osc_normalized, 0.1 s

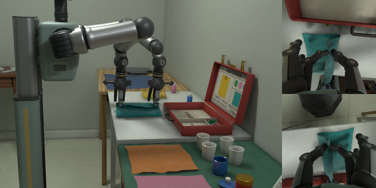R 354 37 855, 0 3 -100, 7 100 3, 1, tips 0 -12 144, 23 78 145, 0 7 144, -23 79 145. L 549 23 855, -5 3 -100, -5 -100 -3, 1, tips 0 13 145, 23 -78 145, 0 -6 142, -23 -78 145. Base. Camera 129 -1606 1312, 20 95 -24, 98 -20 3

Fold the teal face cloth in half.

[0.005, 0.061, -0.026, 0.000, 0.000, 0.000, 1.00, 0.000, 0.000, 0.000, 0.000, 0.000, 0.000, 0.000, 0.000, 0.000, 0.000, 0.000, 0.000, 0.001, 0.062, -0.027, 0.000, 0.000, 0.000, 1.00, 0.000, 0.000, 0.000, 0.000, 0.000, 0.000, 0.000, 0.000, 0.000, 0.000, 0.000, 0.000, 0.000, 0.000, 0.000]
